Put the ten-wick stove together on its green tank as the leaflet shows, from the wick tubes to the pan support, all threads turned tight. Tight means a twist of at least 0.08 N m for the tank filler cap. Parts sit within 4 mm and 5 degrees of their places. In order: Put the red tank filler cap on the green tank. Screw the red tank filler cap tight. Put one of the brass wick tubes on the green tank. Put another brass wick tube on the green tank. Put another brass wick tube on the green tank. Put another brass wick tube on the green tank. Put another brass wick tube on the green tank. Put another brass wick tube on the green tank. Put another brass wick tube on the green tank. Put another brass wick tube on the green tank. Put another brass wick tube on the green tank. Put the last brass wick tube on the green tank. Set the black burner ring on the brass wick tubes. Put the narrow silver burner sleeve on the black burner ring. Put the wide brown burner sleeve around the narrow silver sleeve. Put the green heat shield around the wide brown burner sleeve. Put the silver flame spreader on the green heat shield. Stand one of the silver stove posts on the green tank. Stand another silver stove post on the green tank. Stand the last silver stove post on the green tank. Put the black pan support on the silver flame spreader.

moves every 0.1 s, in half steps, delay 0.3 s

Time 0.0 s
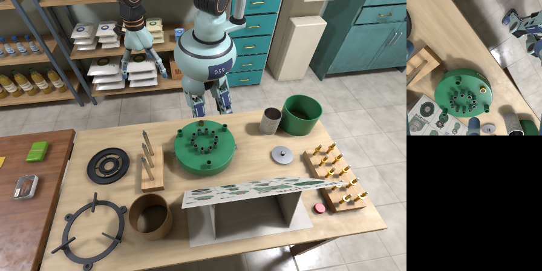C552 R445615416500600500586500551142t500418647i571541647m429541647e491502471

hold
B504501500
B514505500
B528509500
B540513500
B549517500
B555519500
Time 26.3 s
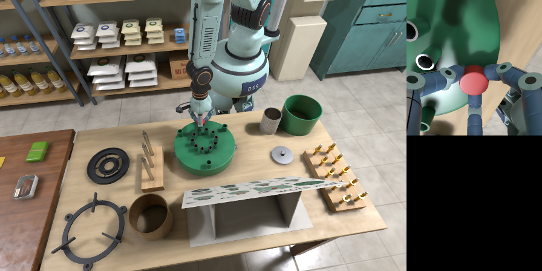C552 R495671399500600500513500599027t500478645i519510646m482512646e512523412

R500498498500556500500
hold
hold
hold
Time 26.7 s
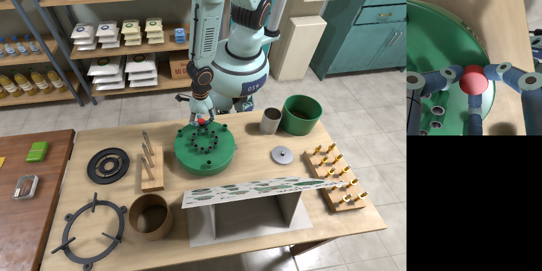C552 R495671399500600500573500568027t500478645i519510646m482512646e512523412

R500498498500500500500t500509496i486494493m514491493
Rt500501500i499500500m501500500
R500494498t500498500i502501500m498501500
R500490498500492500500t500497500i502501500m497501500
R500490500500452500500
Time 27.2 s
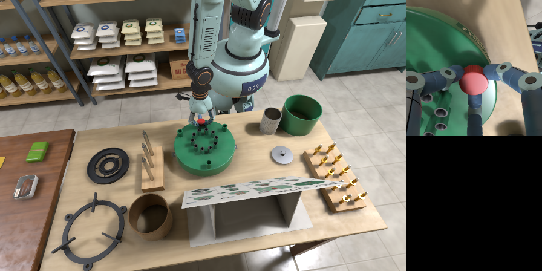C552 R495671399500600500576500565027t500478645i519510646m482512646e512523412

R500492500500410500500t500499500
R500496500500390500500t500501500
R500500500500390500500
R500500500500390500500
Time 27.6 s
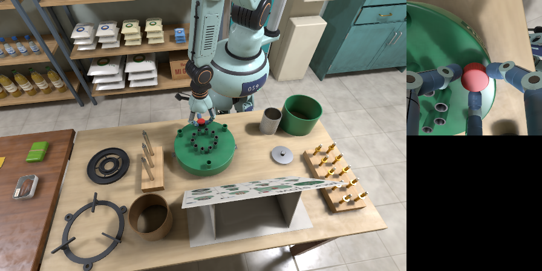C552 R495669399500600500566500575034t500475645i522512647m479513647e513522413

R500500500500390498500i501501500m499501500
R500500500500390498500t500499500i502501500
R500500500500390500500t500498501m499501500
R500500500500388500500i501501500m499500500
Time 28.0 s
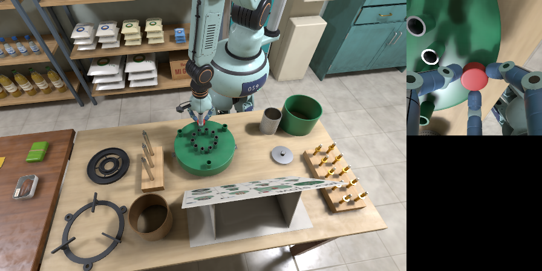C552 R495669399500600501488499599033t500476645i522512646m478513647e513522413

R500500500500390498500t500498501m499500500
R500500500500388498500
R500500500500386500500m499500500
R500500500500388500500
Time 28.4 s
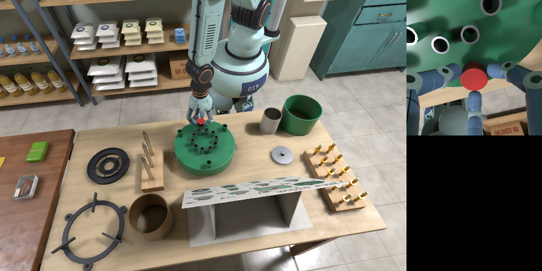C552 R495669399500600501418499557037t500474646i523513646m477514647e513522413

R500500500500388498500
R500500500500388498500
R500500500500390500500
R500502500500390500500
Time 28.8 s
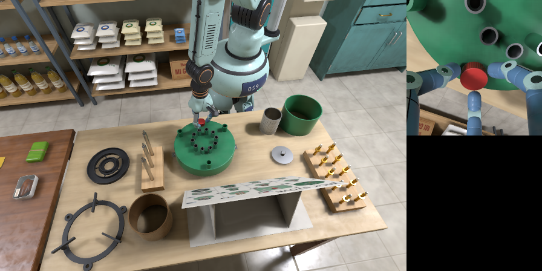C552 R495669399499600501403500477038t500473647i523513647m476514647e513522413

R500506500500396500500
R500510500500434500500
R500510500
R500506500
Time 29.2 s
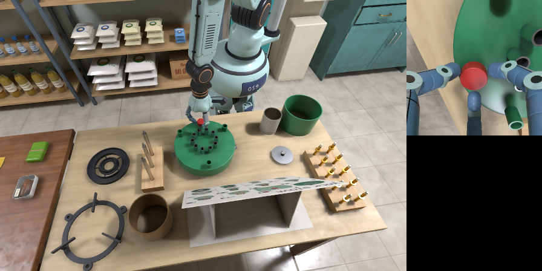C552 R495669399500600500453500412038t500473647i523513646m476514647e513522413

R500502500500500500500
hold
hold
Rt500505500i496498500m504497500
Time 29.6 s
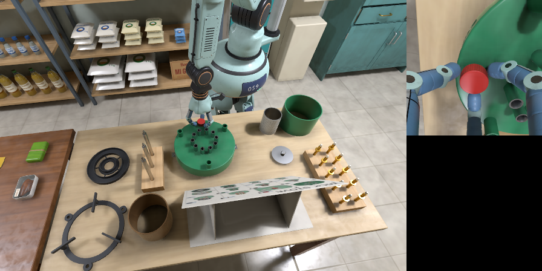C552 R495670399500600500480500402038t500473647i523513646m476514647e512523412

R500500500500502500500
Rt500505500i496498500m504497500
R500500500500508500500t500500499i496498500m505498500
R500500498500544500500t500502499i498499499m502499499
R500500498500582500500t500510496i489493495m511494495
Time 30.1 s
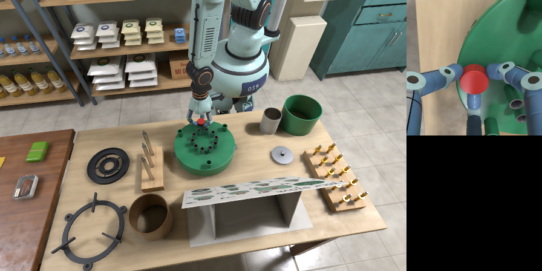C552 R495671399500600500479500402032t500476647i521512647m479512647e512523412

R502500500500598500500t500519492i479489488m520488488
R500500500500600500500t500523489i474486484m526485483
R500500498500600500500
R500500498500602500500
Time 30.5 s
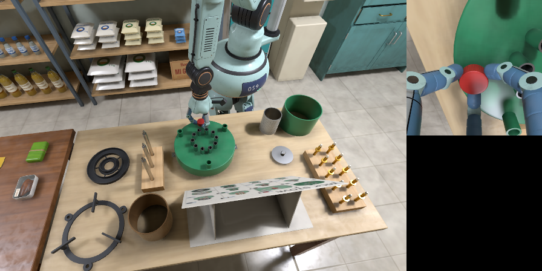C552 R495671399500600500442500419028t500477646i519510646m481511646e512523412

R500500498500604502500
R500500498500602502500
R500498498500600500500
R500500498500602500500
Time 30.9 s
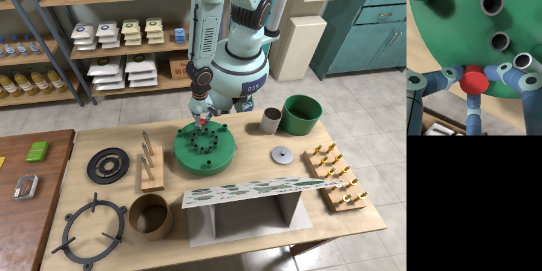C552 R495671399500600500402500482027t500478646i518511646m481510646e512523412

R500500498500602500500
R500498498500598502500
R500500500500572502500
R500500500500546500500
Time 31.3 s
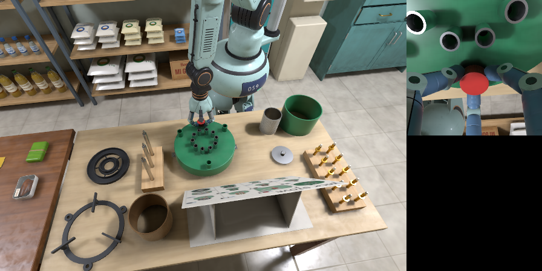C552 R495671399500600500417500555027t500479646i518511646m481510646e512524412

R500498500500534500500
R500500498500530500500
R500500498500530500500
R500498500500532500500
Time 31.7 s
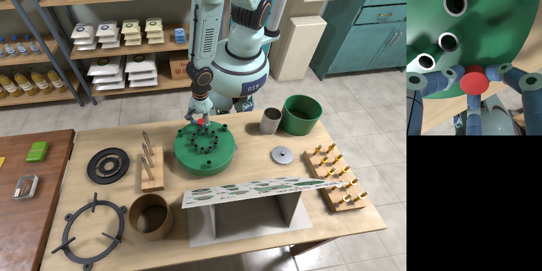C552 R495671399500600500453500588027t500479646i518511646m481510646e512524412

R500500500500532500500
R500500500500530500500
R500498500500530500500
R500500500500532500500
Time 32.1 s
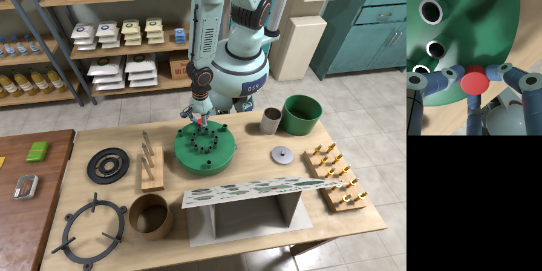C552 R495671399500600500475500597027t500479646i519511646m481511646e512524412

R500500500500532500500
R500500500500530502500
R500500500500524500500
R498500500500516500500
